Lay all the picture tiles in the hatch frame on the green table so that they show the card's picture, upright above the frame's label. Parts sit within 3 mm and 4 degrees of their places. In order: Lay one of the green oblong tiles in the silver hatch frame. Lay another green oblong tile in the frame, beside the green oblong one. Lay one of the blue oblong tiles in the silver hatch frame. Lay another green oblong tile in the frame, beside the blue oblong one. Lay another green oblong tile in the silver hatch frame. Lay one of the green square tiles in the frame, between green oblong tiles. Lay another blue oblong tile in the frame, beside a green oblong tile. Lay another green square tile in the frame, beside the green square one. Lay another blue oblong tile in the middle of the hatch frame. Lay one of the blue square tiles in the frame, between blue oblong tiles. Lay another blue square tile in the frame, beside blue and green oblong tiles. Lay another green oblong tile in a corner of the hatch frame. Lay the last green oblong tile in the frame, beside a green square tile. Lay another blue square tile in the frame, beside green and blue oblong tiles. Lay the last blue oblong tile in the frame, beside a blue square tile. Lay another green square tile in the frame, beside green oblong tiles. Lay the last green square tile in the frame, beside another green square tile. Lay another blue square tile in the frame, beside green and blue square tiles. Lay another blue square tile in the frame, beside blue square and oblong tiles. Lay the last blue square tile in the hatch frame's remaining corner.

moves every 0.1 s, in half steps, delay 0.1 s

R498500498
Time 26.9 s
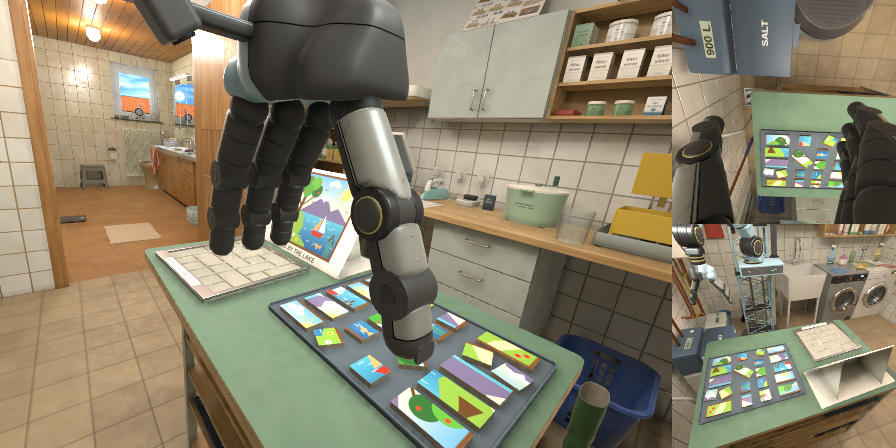C515 R497521305500600500437500577152t500408676i530590678m500590678r470590678e413374272

Ri500503499r500503499
Ri500513494r500513494
Ri500520490r500520490
Ri500528482r500528482
Ri500522485r500522485
Ri500515489r500515489
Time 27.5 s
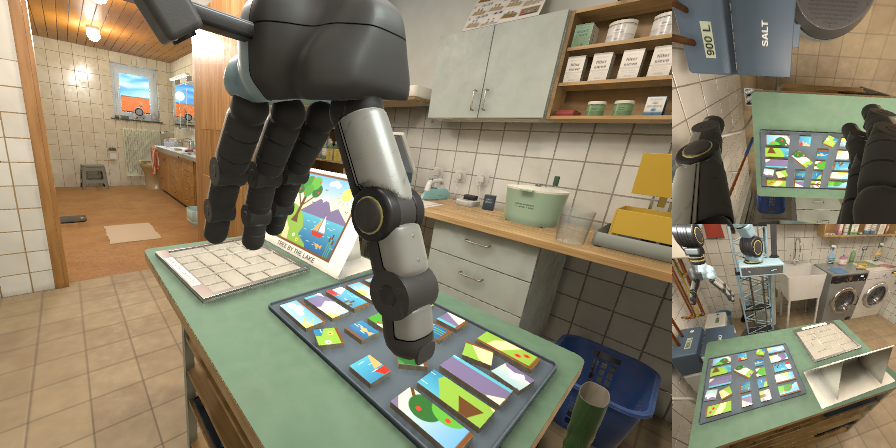C515 R497521305500600500437500577152t500407676i530613666m500590678r470613666e413374272

Ri500508494r500508494
hold
hold
hold
B499500500
B497500500
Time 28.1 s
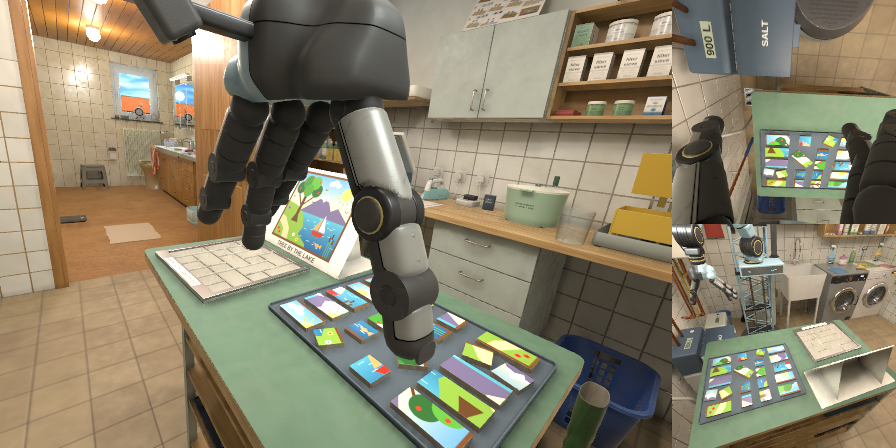C515 R497521305500600500437500577152t500407676i530623658m500590678r470624658e413374272

B495500500
R496500499 B494500500
B493500500
B492500500
B491500500
